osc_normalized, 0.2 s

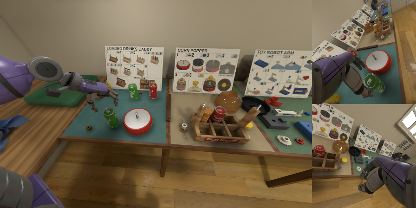R 448 -319 266, 0 0 -100, 98 -17 0, 22, tips 15 28 125, 23 65 125, 6 65 125, -10 40 66. L 355 399 148, 0 0 -100, -88 48 0, 71, tips 15 -4 125, 24 -90 126, 6 -90 125, -10 -40 66. Base. Head 29 44. Camera 174 40 479, 63 35 -69, 49 -87 0

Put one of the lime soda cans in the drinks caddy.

[0.000, 0.000, 0.000, 0.000, 0.000, 0.000, 0.55, 0.000, 0.000, 0.000, 0.000, 0.000, 0.000, 0.000, 0.000, 0.000, 0.000, 0.000, 0.000, -0.001, 0.001, -0.058, 0.000, 0.000, 0.000, -0.48, 0.000, 0.000, 0.000, 0.000, 0.000, 0.000, 0.000, 0.000, 0.000, 0.000, 0.000, 0.000, 0.000, 0.000, 0.000, 0.000, 0.000]
